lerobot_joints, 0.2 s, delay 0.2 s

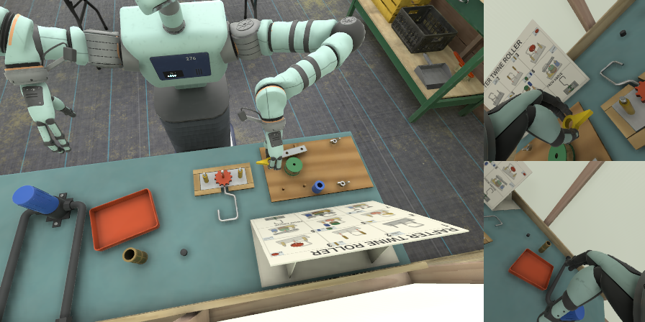R joints 142 99 -86 126 -114 101 -153, 449 -255 1096, 0 0 -100, 100 0 0, 81, tips 13 -10 103, 18 89 104, 3 90 105. L joints 112 87 -88 131 91 -85 107, 512 236 922, 0 0 -100, -99 -14 0, 21, tips 13 -22 105, 21 -54 105, 6 -56 105. Torso joints 136. Base. Camera 821 86 1545, -46 9 -88, 16 99 2
{"right_j1.pos": 141.6, "right_j2.pos": 98.8, "right_j3.pos": -86.4, "right_j4.pos": 126.0, "right_j5.pos": -113.6, "right_j6.pos": 101.2, "right_j7.pos": -153.5, "right_grip.pos": 100, "right_thumb_x.pos": 12.6, "right_thumb_y.pos": -10.3, "right_thumb_z.pos": 103.3, "right_index_x.pos": 17.8, "right_index_y.pos": 89.0, "right_index_z.pos": 104.3, "right_middle_x.pos": 3.4, "right_middle_y.pos": 89.6, "right_middle_z.pos": 105.3, "left_j1.pos": 111.6, "left_j2.pos": 87.2, "left_j3.pos": -88.0, "left_j4.pos": 130.6, "left_j5.pos": 91.1, "left_j6.pos": -84.9, "left_j7.pos": 107.2, "left_grip.pos": 26, "left_thumb_x.pos": 12.8, "left_thumb_y.pos": -21.8, "left_thumb_z.pos": 104.5, "left_index_x.pos": 20.6, "left_index_y.pos": -54.4, "left_index_z.pos": 105.4, "left_middle_x.pos": 5.6, "left_middle_y.pos": -55.5, "left_middle_z.pos": 104.8, "t1.pos": 135.8, "forward.pos": 0.0, "left.pos": 0.0, "turn_left.pos": 0.0}

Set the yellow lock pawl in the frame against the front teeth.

{"right_j1.pos": 141.6, "right_j2.pos": 98.9, "right_j3.pos": -86.4, "right_j4.pos": 126.1, "right_j5.pos": -113.6, "right_j6.pos": 101.1, "right_j7.pos": -153.4, "right_grip.pos": 100, "right_thumb_x.pos": 12.6, "right_thumb_y.pos": -10.3, "right_thumb_z.pos": 103.3, "right_index_x.pos": 17.8, "right_index_y.pos": 89.0, "right_index_z.pos": 104.3, "right_middle_x.pos": 3.4, "right_middle_y.pos": 89.6, "right_middle_z.pos": 105.3, "left_j1.pos": 108.5, "left_j2.pos": 81.1, "left_j3.pos": -82.4, "left_j4.pos": 128.8, "left_j5.pos": 90.7, "left_j6.pos": -69.9, "left_j7.pos": 79.5, "left_grip.pos": 7, "left_thumb_x.pos": 13.7, "left_thumb_y.pos": -35.6, "left_thumb_z.pos": 100.5, "left_index_x.pos": 19.2, "left_index_y.pos": -47.0, "left_index_z.pos": 103.5, "left_middle_x.pos": 5.4, "left_middle_y.pos": -49.1, "left_middle_z.pos": 102.3, "t1.pos": 135.8, "forward.pos": 0.1, "left.pos": 0.0, "turn_left.pos": 0.0}
